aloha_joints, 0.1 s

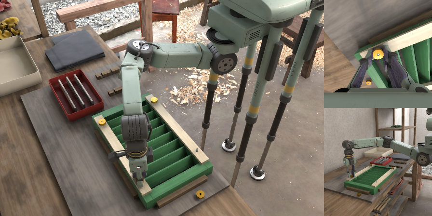R joints 18 106 -91 81 -74 92 90, 758 235 98, 0 0 -100, -45 -89 0, 25. Torso joints 586. Base. Camera 1007 747 981, -39 -59 -71, -83 56 0
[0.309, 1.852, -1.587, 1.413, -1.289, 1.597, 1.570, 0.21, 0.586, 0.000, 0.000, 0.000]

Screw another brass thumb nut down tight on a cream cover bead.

[0.310, 1.879, -1.617, 1.414, -1.259, 1.574, 2.099, 0.00, 0.587, 0.000, 0.000, 0.000]
